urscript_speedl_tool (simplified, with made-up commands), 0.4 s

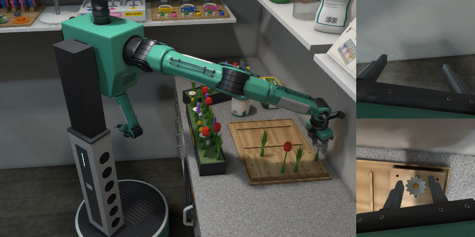R 587 920 1129, 25 97 9, 34 0 -94, 49. L -396 1352 1864, -54 44 72, 75 64 16, 110. Base. Camera 1939, -1 56 83, 100 2 0

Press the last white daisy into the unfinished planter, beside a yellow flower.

right: speedl(in_tool([0.000, 0.002, 0.002, 0.00, -0.01, 0.00]), a=5)
right: rq_move(242)
left: speedl(in_tool([0.000, 0.000, 0.000, 0.00, 0.00, 0.00]), a=5)
left: rq_move(0)
set_base([0.000, 0.000, 0.000])
